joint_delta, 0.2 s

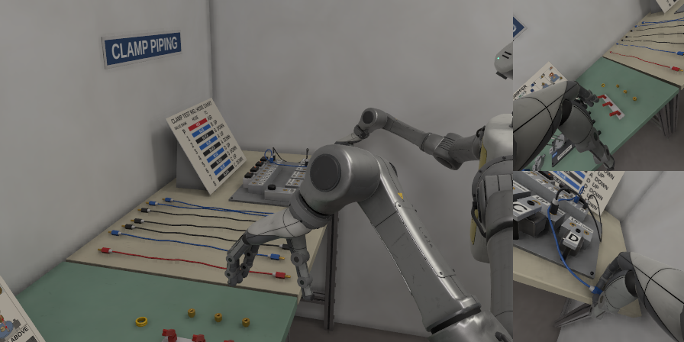R joints 26 62 9 55 -115 68 154, 644 -670 865, 0 0 -100, 100 -5 0, 3, tips 17 37 122, 19 64 124, 7 47 80, -11 44 71. L joints -12 70 48 135 81 -96 27, 403 528 1052, 0 0 -100, -100 0 0, 104, tips 9 10 133, 25 -112 135, 7 -113 135, -11 -113 131. Torso joints 650. Base. Camera 120 1146 1469, 43 -85 -32, -89 -45 -1

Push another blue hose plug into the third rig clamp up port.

R500500500499500500500497t500501500i500498499m500500500r500500500 B500500500
